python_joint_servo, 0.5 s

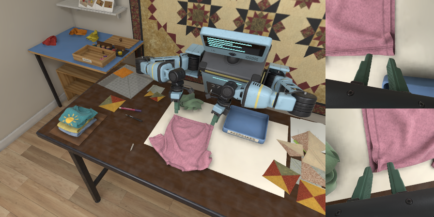R joints 123 56 -74 130 -88 91 -27, 432 -200 64, 22 14 -97, 95 19 24, 29. L joints 141 24 -94 118 -84 78 -7, 428 21 63, 19 -14 -97, -96 18 -22, 29. Torso joints 348. Base. Camera 1265 152 900, -65 -35 -68, -46 89 -1
right.servo_j([2.143, 0.978, -1.299, 2.272, -1.543, 1.587, -0.479])
right.gripper.move(0.029)
left.servo_j([2.455, 0.413, -1.646, 2.055, -1.471, 1.353, -0.120])
left.gripper.move(0.029)
torso.move(0.348)
base.move(0.000, 0.000, 0.000)

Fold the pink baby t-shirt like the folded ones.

right.servo_j([2.199, 0.812, -1.314, 2.196, -1.489, 1.639, -0.703])
left.servo_j([2.451, 0.406, -1.624, 1.840, -1.389, 1.448, -0.623])
left.gripper.move(0.034)
